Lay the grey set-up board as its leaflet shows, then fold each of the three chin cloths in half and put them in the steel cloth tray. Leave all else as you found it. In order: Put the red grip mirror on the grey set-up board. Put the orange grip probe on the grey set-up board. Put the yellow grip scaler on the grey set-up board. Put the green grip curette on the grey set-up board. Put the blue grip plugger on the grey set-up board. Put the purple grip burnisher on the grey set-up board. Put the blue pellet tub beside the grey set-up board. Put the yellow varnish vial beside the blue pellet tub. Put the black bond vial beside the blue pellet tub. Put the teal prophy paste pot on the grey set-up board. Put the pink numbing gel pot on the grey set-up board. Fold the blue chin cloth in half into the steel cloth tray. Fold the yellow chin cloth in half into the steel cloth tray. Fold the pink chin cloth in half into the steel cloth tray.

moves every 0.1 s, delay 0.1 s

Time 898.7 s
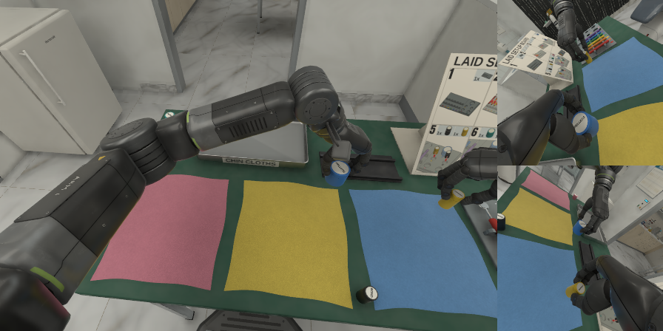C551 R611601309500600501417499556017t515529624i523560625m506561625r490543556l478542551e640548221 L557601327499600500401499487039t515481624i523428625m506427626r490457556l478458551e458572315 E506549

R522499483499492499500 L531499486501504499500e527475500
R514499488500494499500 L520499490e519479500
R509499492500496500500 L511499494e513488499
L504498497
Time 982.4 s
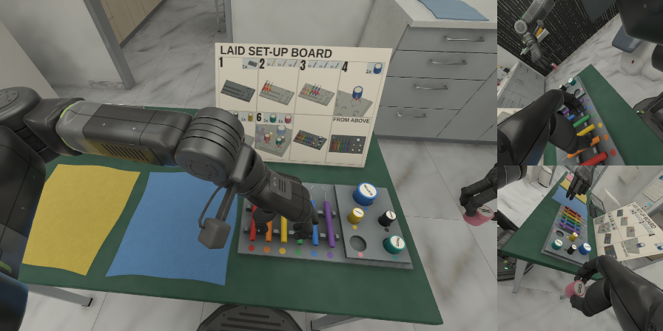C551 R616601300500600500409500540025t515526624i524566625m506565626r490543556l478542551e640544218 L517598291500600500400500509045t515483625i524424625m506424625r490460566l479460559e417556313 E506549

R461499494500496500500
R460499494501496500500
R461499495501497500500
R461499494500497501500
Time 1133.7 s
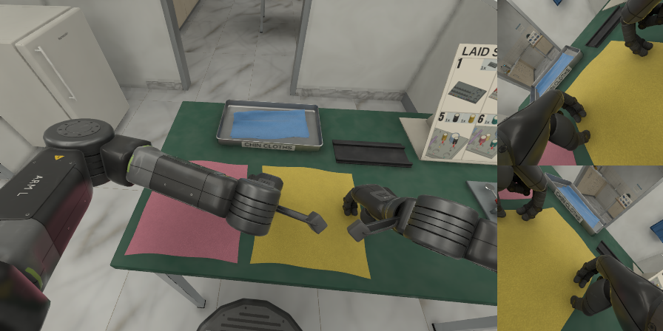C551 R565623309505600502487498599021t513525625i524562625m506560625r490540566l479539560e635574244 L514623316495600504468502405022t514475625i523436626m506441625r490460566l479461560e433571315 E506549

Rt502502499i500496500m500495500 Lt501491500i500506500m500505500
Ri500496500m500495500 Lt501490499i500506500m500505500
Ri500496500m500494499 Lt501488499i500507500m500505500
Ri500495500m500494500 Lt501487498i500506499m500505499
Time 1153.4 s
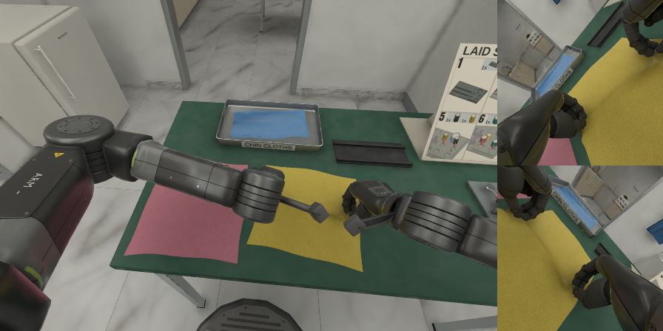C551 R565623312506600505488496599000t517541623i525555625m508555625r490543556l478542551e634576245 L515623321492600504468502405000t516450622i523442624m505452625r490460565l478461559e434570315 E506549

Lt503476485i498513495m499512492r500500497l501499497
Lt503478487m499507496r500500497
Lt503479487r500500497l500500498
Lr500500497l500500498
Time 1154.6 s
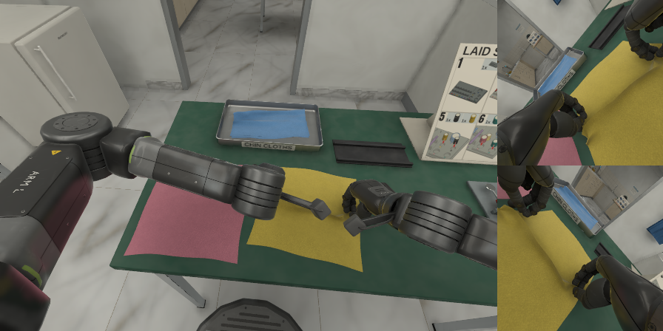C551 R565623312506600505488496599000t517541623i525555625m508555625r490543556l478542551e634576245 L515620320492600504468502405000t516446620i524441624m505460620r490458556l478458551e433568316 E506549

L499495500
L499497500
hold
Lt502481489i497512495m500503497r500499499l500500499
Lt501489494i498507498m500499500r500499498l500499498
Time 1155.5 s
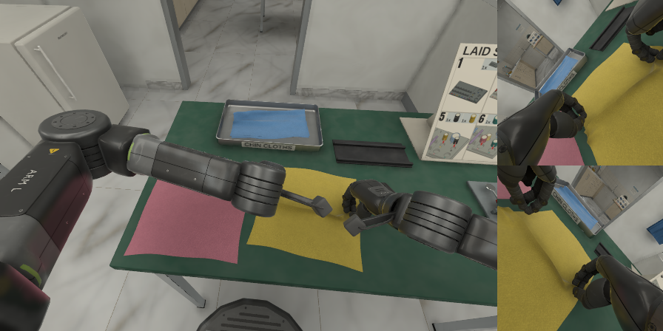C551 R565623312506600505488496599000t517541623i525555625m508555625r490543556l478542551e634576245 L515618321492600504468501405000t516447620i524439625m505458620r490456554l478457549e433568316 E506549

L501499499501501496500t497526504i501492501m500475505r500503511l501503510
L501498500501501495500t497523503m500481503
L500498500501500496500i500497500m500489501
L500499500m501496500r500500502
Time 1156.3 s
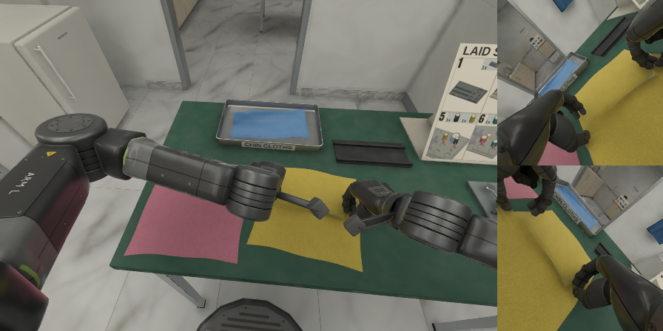C551 R565623312506600505488496599000t517541623i525555625m508555625r490543556l478542551e634576245 L516618321499600507468506406029t515476624i524431626m506431625r490460566l478460559e431569315 E506549

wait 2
L499500499t500498500i500502500m500502501
L500501499t500496499i500504499m500501500
L501503499t500499500i500502500m500501500
L501504499
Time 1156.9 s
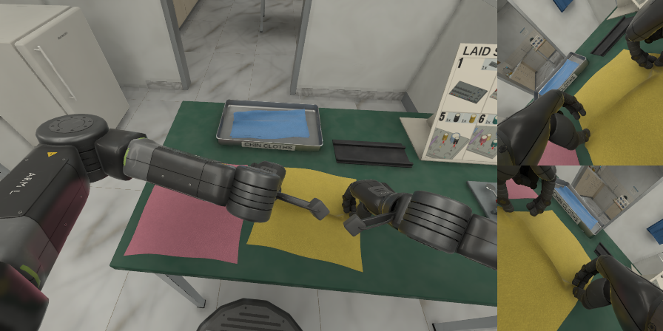C551 R565623312506600505488496599000t517541623i525555625m508555625r490543556l478542551e634576245 L516618321499600507468506406024t515473624i524434625m506433625r490460566l478460559e432569315 E506549

L501504498i500499500
L500504498
L500504499
L499505499
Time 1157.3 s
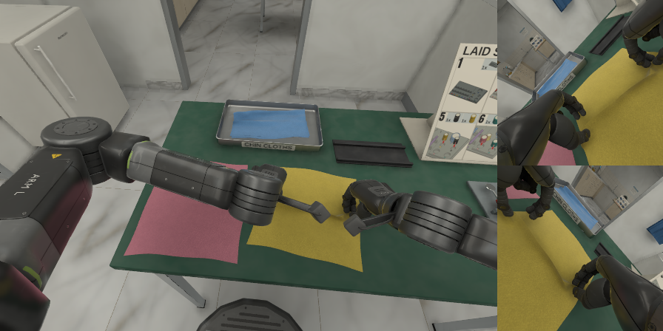C551 R565623312506600505488496599000t517541623i525555625m508555625r490543556l478542551e634576245 L517620320499600507468506406026t515474625i524433625m506433625r490460566l478460559e432570315 E506549

L499505499
L499505500
L499504500
L499503500
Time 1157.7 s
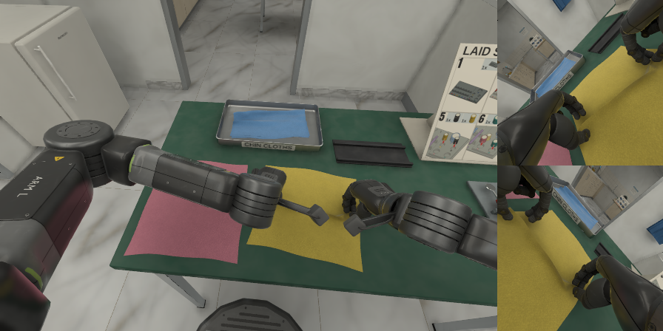C551 R565623312506600505488496599000t517541623i525555625m508555625r490543556l478542551e634576245 L517623320499600507468506406026t515474625i524433625m506433625r490460566l478460559e432572315 E506549

Le500498500
L499502500
R499501499
Lt500499500
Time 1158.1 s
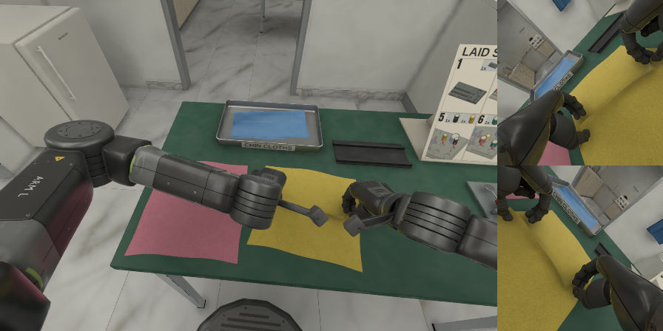C551 R565624312506600505488496599000t517541623i525555625m508555625r490543556l478542551e634576245 L517623320499600507468506406026t515473624i524433625m506433625r490460566l478460559e433572315 E506549

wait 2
L498502499t501495500i500505500m500505500
hold
L498502499t501495500i500505500m500505500
L498502499t501494500i500505500m500505500
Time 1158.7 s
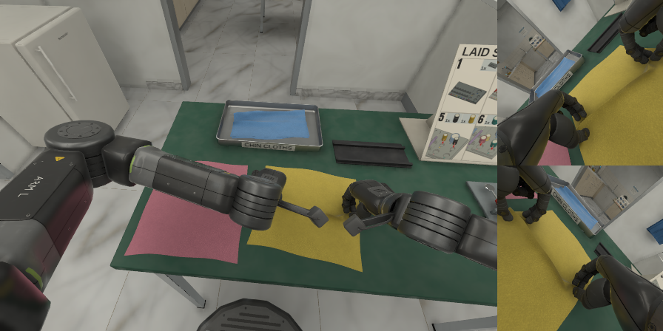C551 R565624312506600505488496599000t517541623i525555625m508555625r490543556l478542551e634576245 L517623320499600507467506406019t514471625i524438625m506437625r490460566l478460559e433572315 E506549

L498502499i500505500m500505500
L498502499t501493500i500505500m500505500
Lt500493499i500505500m500505500
Lt500492499i500505500m500505500
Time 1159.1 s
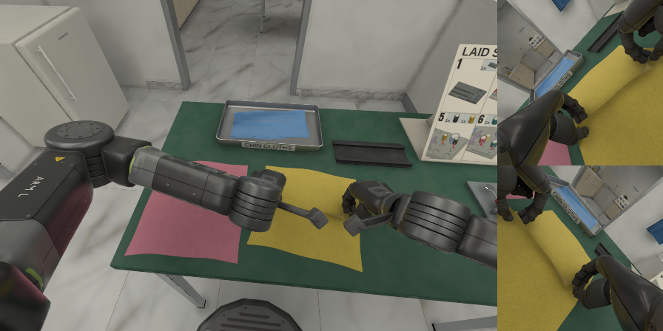C551 R565624312506600505488496599000t517541623i525555625m508555625r490543556l478542551e634576245 L517623319499600507467506406009t515468625i524443626m506443625r490460566l478460559e433572315 E506549

Lt501491499i500506500m500505500
Li500506500m500505500
Lt501494499i500506499m500506500
Lt501493498i499503499m500501499
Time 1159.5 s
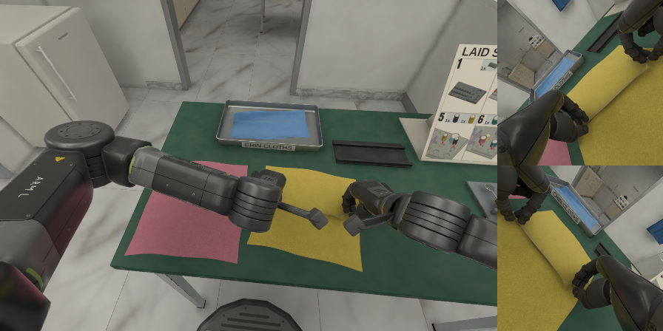C551 R565624312506600505488496599000t517541623i525555625m508555625r490543556l478542551e634576245 L517623319499600507467506406000t514465626i524450626m506449626r490460566l478460559e433572315 E506549

Lt502480493i497508497m500506496r500500498l501500499
Lt504467486i495513494m499512492r500500497l501500497
Lt505460480i494518491m498516490r500500497
Lr500500497l501500498
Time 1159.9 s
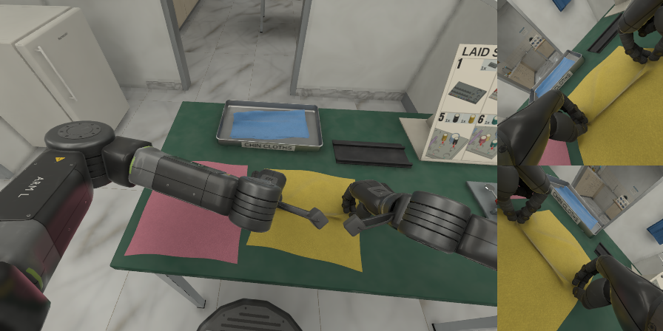C551 R565624312505600505487496599000t517541623i525555625m508555625r490543556l478542551e634576245 L517623319499600507468506406000t513462625i519450625m505451624r490460564l479460557e432572315 E506549

Li498519491r500500497l500500498
Lr500500497l500500498
Li494517492r500500497l500500498
Lr500499497l500499498
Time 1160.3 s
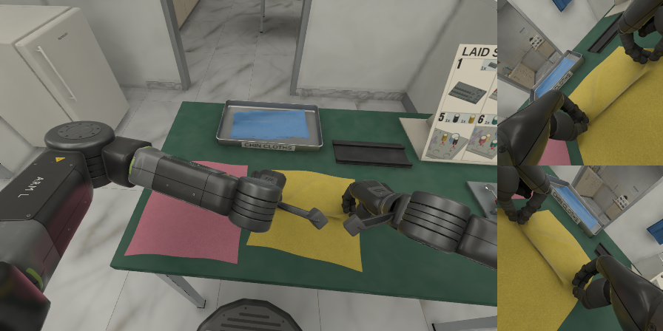C551 R565624312505600505487496599000t517541623i525555625m508555625r490543556l478542551e634576245 L517623319499600507468506406000t514461625i523452625m506451625r490460560l479460555e432572315 E506549

R499500499 L498501500l500499498
R499499499 L498500500r500499498l500499498
R500497499 L499498500r500499498l500499498
R500494500 L499495501
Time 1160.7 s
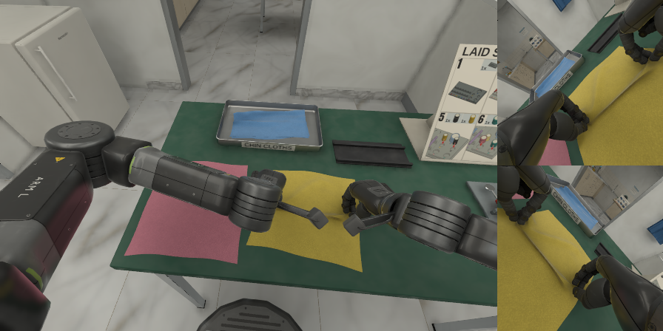C551 R565624312505600504487496599000t517541623i525555625m508555625r490543556l478542551e633576245 L517623319499600507468506406000t514461625i524453625m506451625r490459557l478459552e432572314 E506549

R499492501 L500493501r500499499
R499491502m497484491 L500492502r499498499
R499491502 L500492502
R499491502i495484493 L499491502
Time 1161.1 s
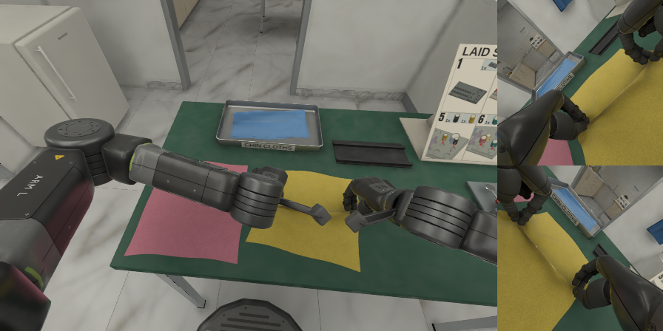C551 R565621313506600504487496599000t517541623i525555625m508555625r490543556l478542551e634576245 L517621320499600507468506405000t514459624i524453624m506451625r490457556l478458551e433571315 E506549

R499491501 L499491501
R499491502 L499492501
R499492502 L499492502
R499492502 L499492502
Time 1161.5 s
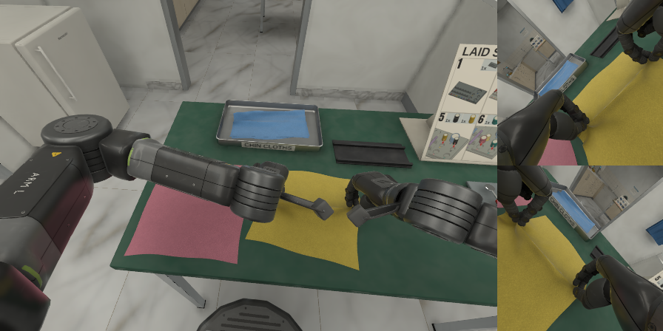C551 R565617314506600504487496599000t516541623i523556625m507555625r490543556l478542551e634575247 L518618321499600507468506406000t514458624i524454624m506451625r489457556l478458551e433569315 E506549

R499492501 L499492502
R499493501 L499493501e500493502
R499495501 L499494501
R499496501
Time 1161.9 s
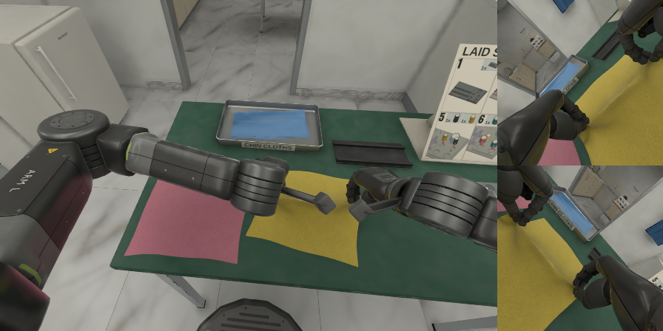C551 R565615314506600504487496599000t516541623i523556625m507555625r490543556l478542551e633574248 L518615321499600507468506406000t514458624i524454624m506450625r489457556l478458551e433567316 E506549

L499498500
hold
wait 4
R499500499
hold
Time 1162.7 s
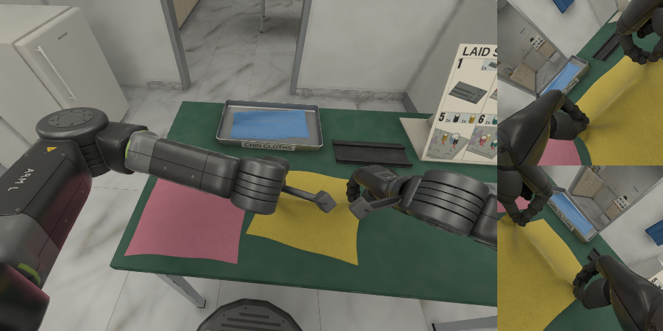C551 R565614314506600504487496599000t516541623i523556625m507555625r490543556l478542551e633574248 L518614322499600507468506406000t514458624i524454624m506450625r489457556l478458551e433567316 E506549

hold
hold
R500497499 L499498500
R500495500 L499495501
R499491502500500501500 L499491501499500499500
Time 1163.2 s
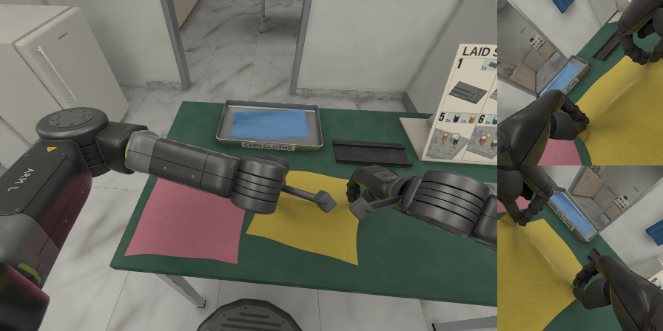C551 R565614314506600504487497599000t516541623i523556625m507555625r490543556l478542551e633574248 L518614322499600507468506406000t514458624i524454624m506450625r489457556l478458551e433566316 E506549

R499488503500500502500 L499488502
R499486504 L498487503
R499486504500500501500 L499486503499500500500
R499486504500500502500 L499486502
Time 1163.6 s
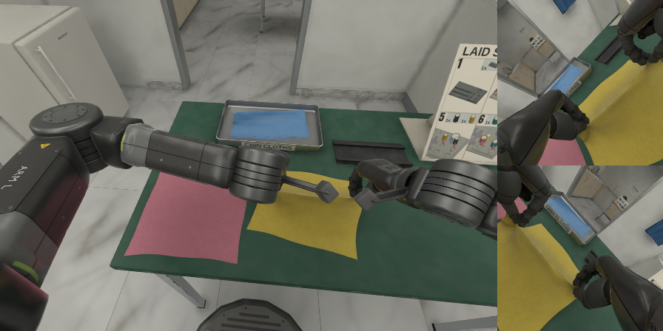C551 R565609316504600504487496599000t516541623i523556625m507555625r490543556l478542551e634573249 L518609323500600506468505405000t514458624i524454624m506450625r489457556l478458551e433564316 E506549

R499485503 L499486502499500499500
R500485503499500501500 L499486503499500499500
R499485504499500501500 L499486503
R499486504 L499486503499500500500
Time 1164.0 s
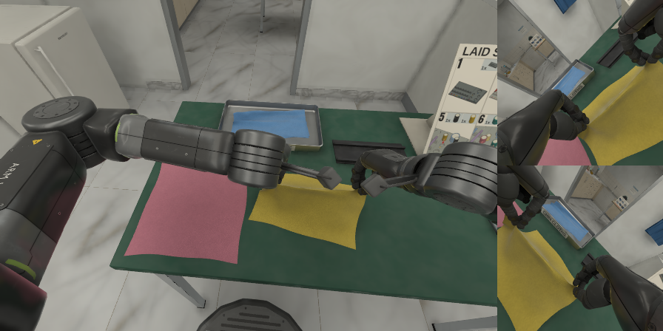C551 R565604317501600503488497599000t516541623i523556625m507555625r490543556l478542551e634571250 L518604324501600504468504405000t514458624i524454624m506450625r489457556l478458551e432562317 E506549

R498486504500500501500 L499486503e498489502
R498486504e500494506 L499485503499500500500
R499486504499500500500 L498486503
R499486503 L498486503499500500500
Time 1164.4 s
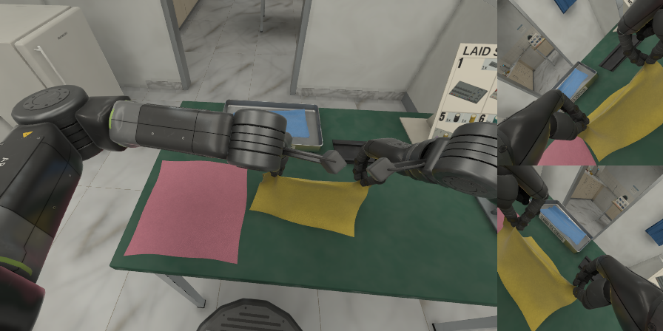C551 R564598319500600503488497599000t516541623i523556625m507555625r490543556l478542551e633569253 L518598325500600503468503405000t514458624i524454624m506450625r489457556l478458551e432558317 E506549

R498486503 L498487503
R498486504499500500500 L498486503499500500500
R498486504 L498486502
R498485504 L498485503
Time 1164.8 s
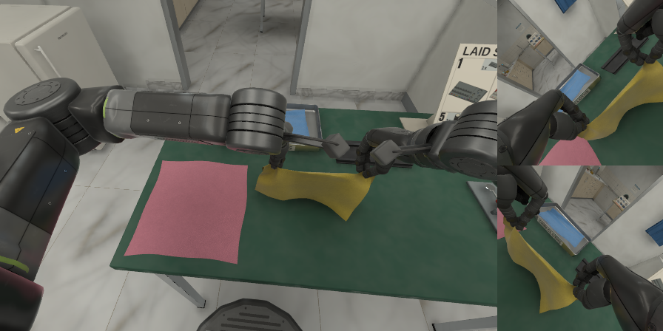C551 R564593321500600501488499599000t516541623i523556625m507555625r490543556l478542551e632568256 L517593327500600501468501405000t514458624i524454624m506450625r489457556l478458551e431555317 E506549

R498485504499500500500 L498486503499500500500
R498487503 L498488503
R498490502 L498490502
R498493501 L498492501
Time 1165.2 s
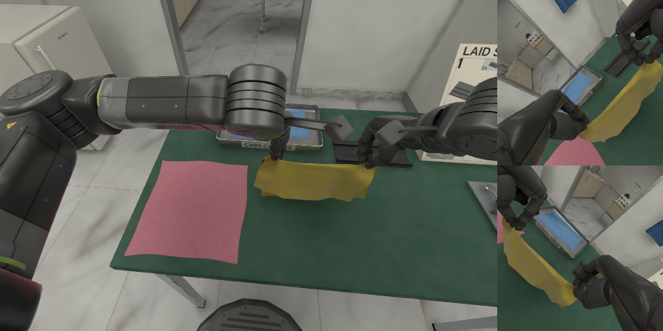C551 R564588323500600500488500599000t516541623i523556625m507555625r490543556l478542551e631566260 L517588328500600500468500405000t514458624i524454624m506450625r489457556l478458551e431552317 E506549

R498495501 L499495500
L499497499
R499498499
hold
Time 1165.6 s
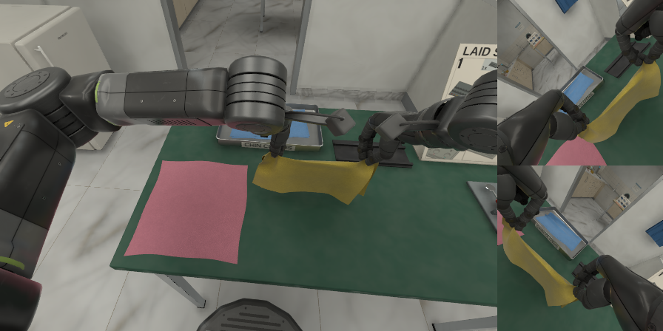C551 R564586323500600500488500599000t516541623i523556625m507555625r490543556l478542551e630566261 L517586329500600500468500405000t514458624i524454624m506450625r489457556l478458551e431551317 E506549

hold
hold
hold
hold
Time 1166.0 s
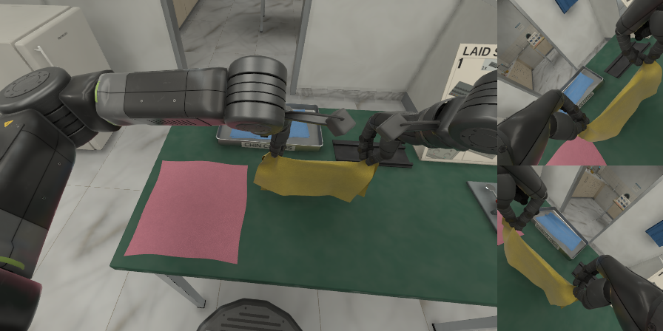C551 R564586323500600500488500599000t516541623i523556625m507555625r490543556l478542551e631566261 L517586329500600500468500405000t514458624i524454624m506450625r489457556l478458551e431551317 E506549

L498499498
hold
hold
L499499499
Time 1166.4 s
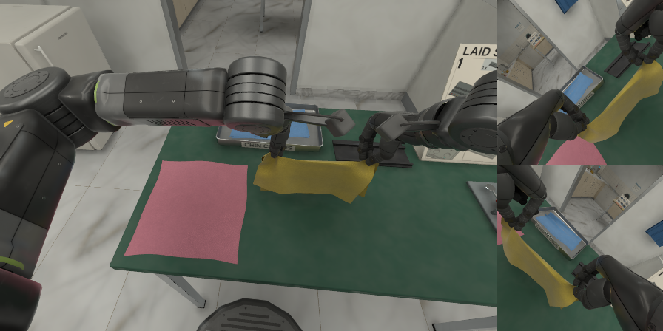C551 R564586323500600500488500599000t516541623i523556625m507555625r490543556l478542551e631566261 L517586328500600500468500405000t514458624i524454624m506450625r489457556l478458551e431551317 E506549

hold
hold
hold
hold
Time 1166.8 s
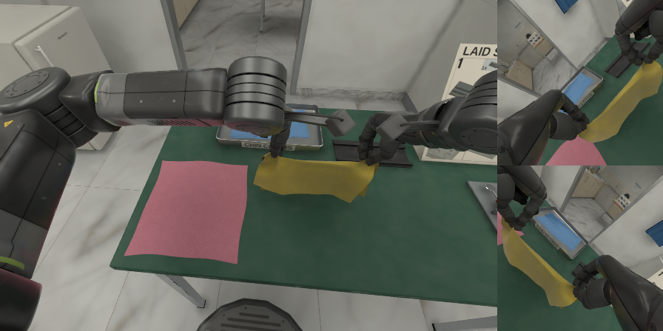C551 R564586323500600500488500599000t516541623i523556625m507555625r490543556l478542551e631566261 L517586328500600500468500405000t514458624i524454624m506450625r489457556l478458551e431551317 E506549

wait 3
R497498500 L497499500
R496498502 L495499502
R493499505 L492499505
R490499508500499500500 L490499508500501500500
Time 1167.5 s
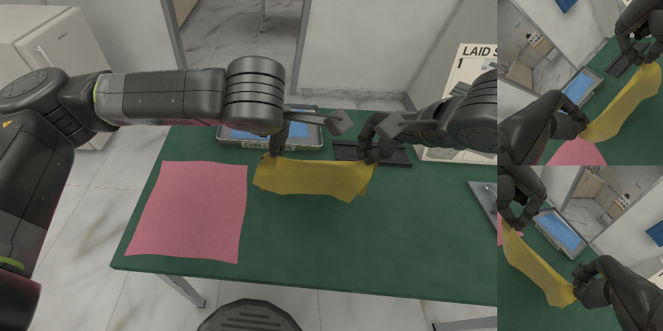C551 R563586324500600500487500599000t516541623i523556625m507555625r490543556l478542551e630566262 L516586329500600500468500405000t514458624i524454624m506450625r489457556l478458551e431551317 E506549

R488499509 L489499509
R488499509 L488499510
R488499509501500499500 L488499510
R488498509 L488499509501500500500
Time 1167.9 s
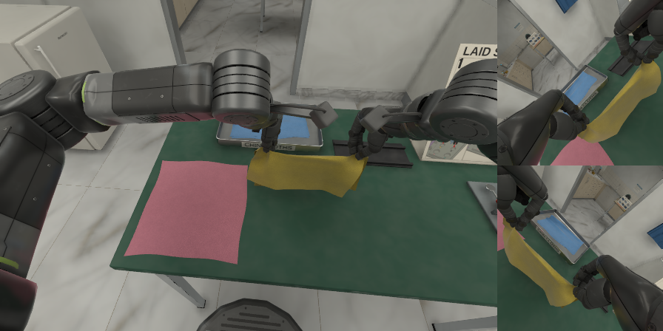C551 R559586328500600500487500599000t516541623i523556625m507555625r490543556l478542551e627567267 L513586333500600500467500406000t514458624i524454624m506450625r489457556l478458551e426552316 E506549

R488498509501499500500 L488499509
R489499509 L488499509501501500500
R489499509 L488499509e487498496
R489499509501500500500 L488499509e488497496
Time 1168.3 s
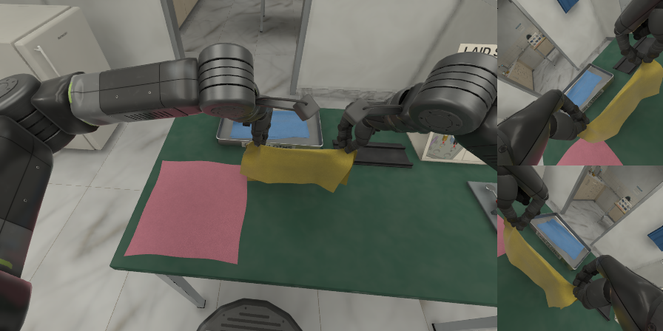C551 R555586332500600501486499599000t516541623i523556625m507555625r490543556l478542551e623568273 L508586337500600501467501406000t514458624i524454624m506450625r489457556l478458551e421552314 E506549

R488499509 L488498510
R489499509 L489498510
R489499509 L489499510501501499500
R488499509501499500500 L488500509
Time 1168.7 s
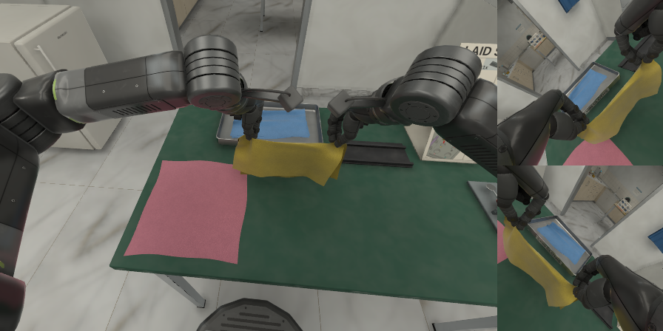C551 R550586336500600502486498599000t516541623i523556625m507555625r490543556l478542551e619569278 L504586341500600501466501406000t514458624i524454624m506450625r489457556l478458551e417551313 E506549

R488498509 L488499509
R489499509 L488499509
R490499509 L489499509501500500500
R489499509501499500500 L489499510
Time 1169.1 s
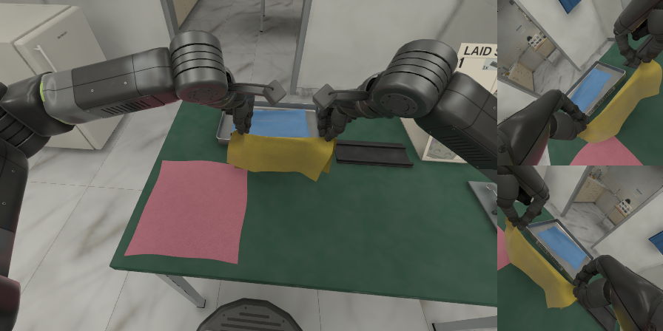C551 R546586340500600502485498599000t516541623i523556625m507555625r490543556l478542551e615569282 L499586346501600502466502406000t514458624i524454624m506450625r489457556l478458551e412552311 E506549

R490499509 L489499510
R491500509 L490500509501501500500
R492501509 L491501509
R493502510501500500500 L492501510
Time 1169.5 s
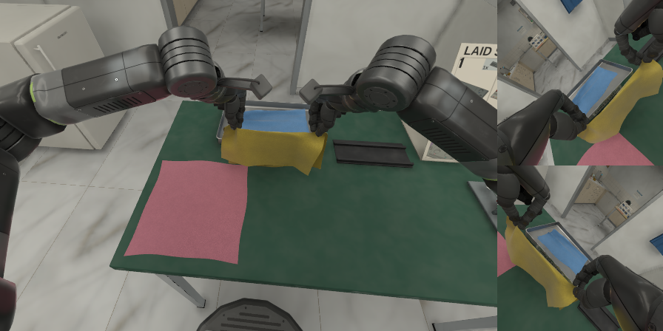C551 R542586345500600503484497599000t516541623i523556625m507555625r490543556l478542551e611569285 L495586350501600503465503406000t514458624i524454624m506450625r489457556l478458551e409553309 E506549

R495503510 L494502510
R497504510502500499500 L495503510501500500500
R498505510e497499502 L497505511502500500500
R499505511502500500500 L498505511
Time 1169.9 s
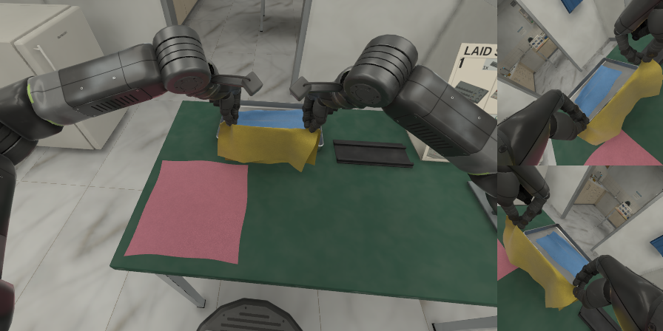C551 R540588349500600504484496599000t516541623i523556625m507555625r490543556l478542551e608570288 L492587355501600503465504406000t514458624i524454624m506450625r489457556l478458551e408554308 E506549

R500505511 L500505511502500500500
R501506511501500500500 L501506511
R502505512502500500500 L501506512502500500500
R502505512 L501505512
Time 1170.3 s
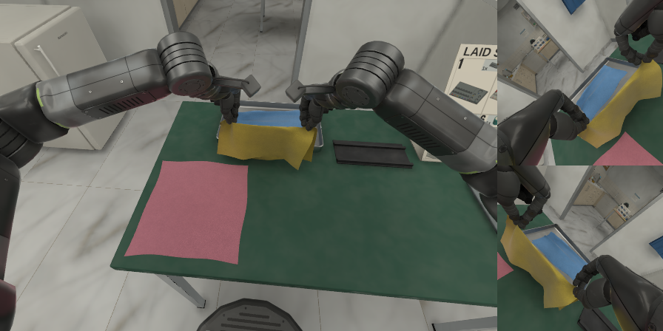C551 R539591354500600506484495599000t516541623i523556625m507555625r490543556l478542551e607571288 L492590360501600506465506407000t514458624i524454624m506450625r489457556l478458551e409556308 E506549

R501504512502500500500 L501505512502500500500
R502503512502500500500 L501504512
R501503512502500500500 L501503513502500500500
R502503512502500500500 L501502513502500500500
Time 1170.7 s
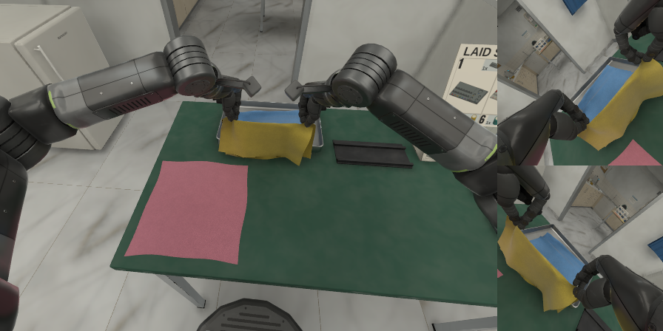C551 R540593360501600508484492598000t516541623i523556625m507555625r490543556l478542551e606572289 L493593366501600508465507407000t514458624i524454624m506450625r489457556l478458551e410557309 E506549

R501502513502500500500 L501502513502500500500e504499502
R502502513502500499500 L501502513502500500500
R502502513502500499500 L501502514502500500500
R502502513502500500500 L501503513502500500500
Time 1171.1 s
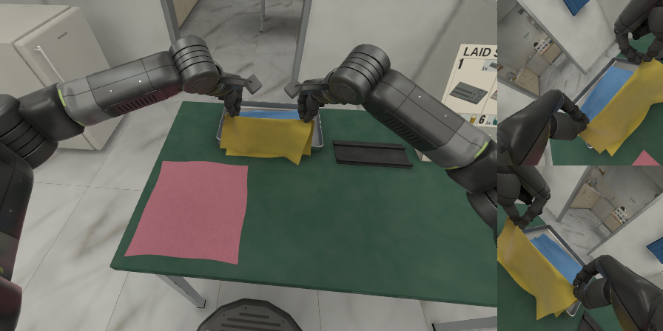C551 R540595366501599510484490598000t516541623i523556625m507555625r490543556l478542551e604572290 L493594372501599510465510407000t514458624i524454624m506450625r489457556l478458551e412557310 E506549

R501502513502500500500 L501503513502500499500
R501503513502500500500 L501502513502500499500
R501503512502500500500 L501502513502500500500
R502503512 L501503513502500500500
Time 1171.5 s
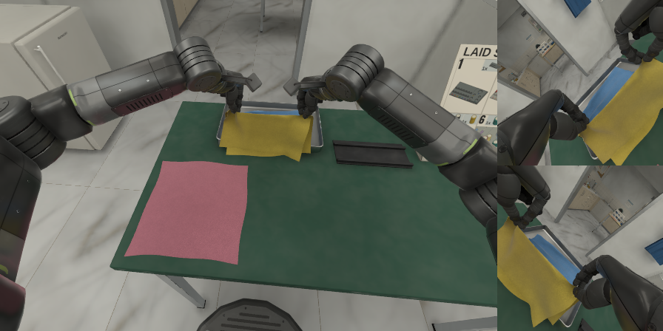C551 R541596372501599513484488598000t516541623i523556625m507555625r490543556l478542551e602573291 L494596378502599512465512407000t514458624i524454624m506450625r489457556l478458551e415559311 E506549

R502503513 L501504513
R502503513501500500500 L501503513
R501503512 L501503513501500500500
R501504512 L502504513
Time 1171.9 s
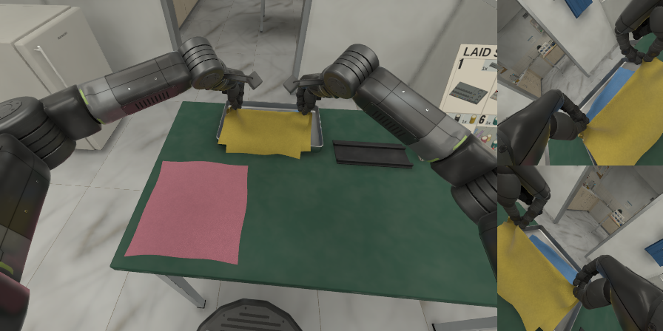C551 R542598378501599514483487598000t516541623i523556625m507555625r490543556l478542551e599573292 L494598384502599513465513407000t514458624i524454624m506450625r489457556l478458551e418560312 E506549

R501504513501500500500 L501504513502500500500
R502504513 L501503512
R502503511 L501503511
R501502508501500500500 L500502509
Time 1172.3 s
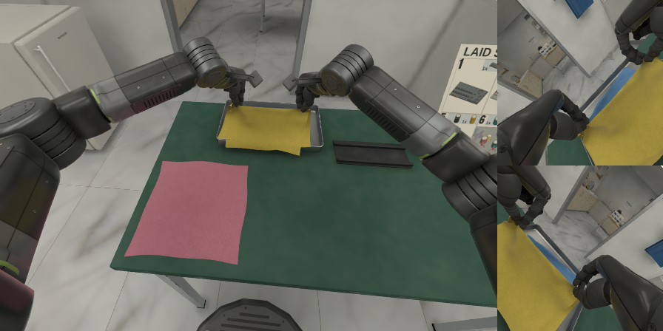C551 R542600383501599514484486598000t516541623i523556625m507555625r490543556l478542551e596573294 L495600390502599515465515407000t514458624i524454624m506450625r489457556l478458551e421561313 E506549

R501501506 L500501506
R500500503 L501500503
R500499501501500500500
hold
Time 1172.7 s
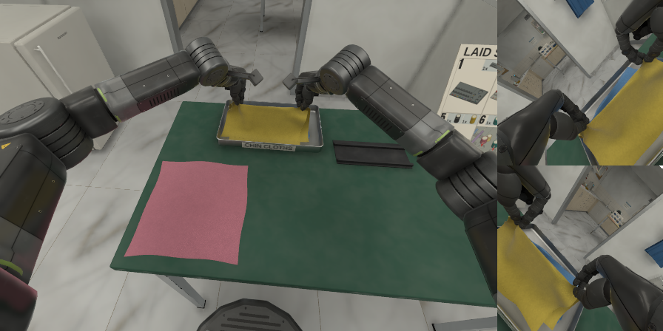C551 R543601387501599515484485598000t516541623i523556625m507555625r490543556l478542551e595573295 L495601393502599515465515407000t514458624i524454624m506450625r489457556l478458551e423561314 E506549

hold
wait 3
R501498498
hold
hold
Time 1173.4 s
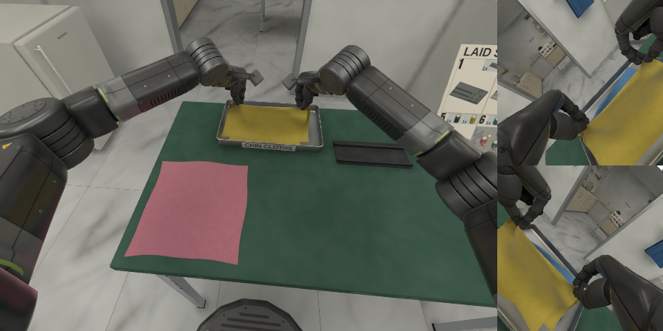C551 R543601387501599516483485597000t516541623i523556625m507555625r490543556l478542551e595573295 L495601393502599515465515407000t514458624i524454624m506450625r489457556l478458551e423561314 E506549

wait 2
R501500500 L500500500
R501501502 L501501501e502497501
R501503504 L501503504501500500500
R500504506 L500504506
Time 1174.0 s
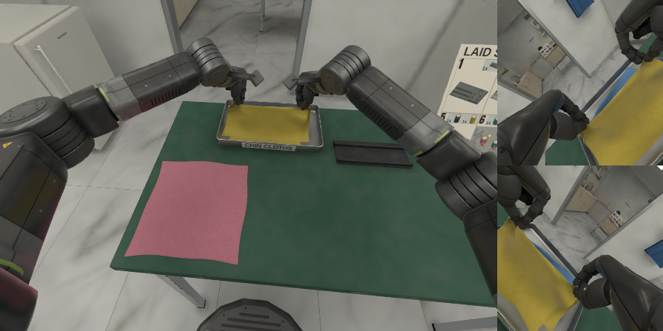C551 R543602387501599516484485597000t516541623i523556625m507555625r490543556l478542551e595573295 L496602393502599515465515408000t514458624i524454624m506450625r489457556l478458551e424561314 E506549

R500506507501500500500 L500506507
R501506507e496499503 L501506507501501500500
R502507507 L501506507
R501506508501500500500 L500507507501500500500
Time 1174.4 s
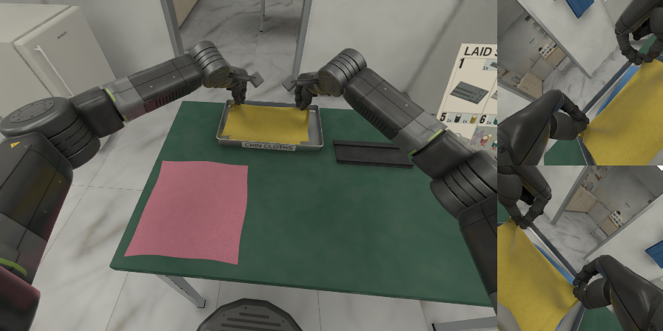C551 R543604391501599516483484597000t516541623i523556625m507555625r490543556l478542551e593573295 L496604397502599516464516408000t514458624i524454624m506450625r489457556l478458551e426561314 E506549

R500506507 L500506507
R501507507501500499500 L500507507
R501507506 L501507507
R501507506 L501507506
